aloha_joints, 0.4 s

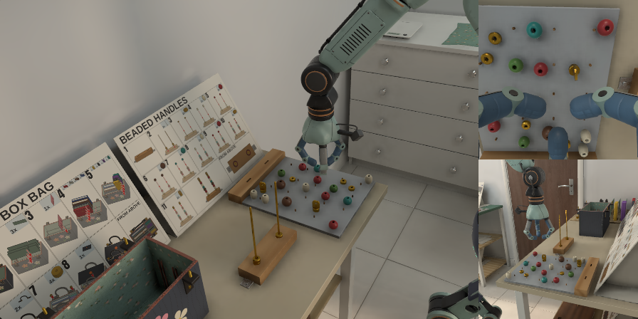R joints 2 21 111 1 40 -51, 435 -15 933, -1 1 -100, 67 75 0, 25, tips 0 -20 133, 17 10 133, -18 10 132. Torso joints 270. Base. Camera 232 906 1610, 35 -75 -56, -93 -36 -10
[0.039, 0.361, 1.942, 0.025, 0.705, -0.898, 0.17, 0.000, -0.020, 0.133, 0.017, 0.010, 0.133, -0.018, 0.010, 0.132, 0.270, 0.000, 0.000, 0.000]

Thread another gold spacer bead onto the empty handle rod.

[0.220, 0.438, 2.030, 0.059, 0.540, -1.011, 0.17, 0.000, -0.020, 0.133, 0.017, 0.010, 0.133, -0.018, 0.010, 0.132, 0.270, 0.000, 0.000, 0.000]
